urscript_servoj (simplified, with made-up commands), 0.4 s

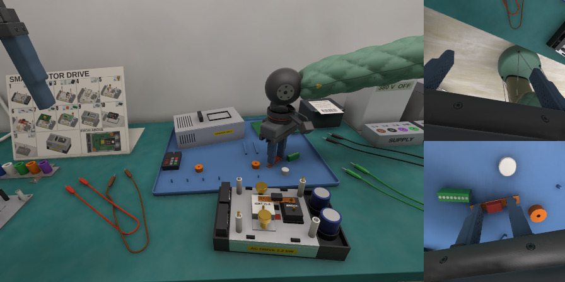R joints 111 28 -109 103 -74 77 39, 742 -12 875, -1 0 -100, -52 85 0, 35. L joints 2 123 22 116 130 -95 33, 532 445 1183, 0 0 -100, 0 -100 0, 110. Torso joints 475. Camera 278 228 1251, 84 -10 -53, -16 -98 -7
right: servoj([1.9290, 0.4864, -1.9020, 1.7994, -1.2948, 1.3509, 0.6791])
right: rq_move(174)
left: servoj([0.0430, 2.1428, 0.3826, 2.0180, 2.2646, -1.6512, 0.5802])
left: rq_move(0)
set_torso([0.475])

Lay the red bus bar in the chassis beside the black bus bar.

right: servoj([1.9251, 0.4878, -1.9038, 1.8028, -1.3035, 1.3431, 0.6826])
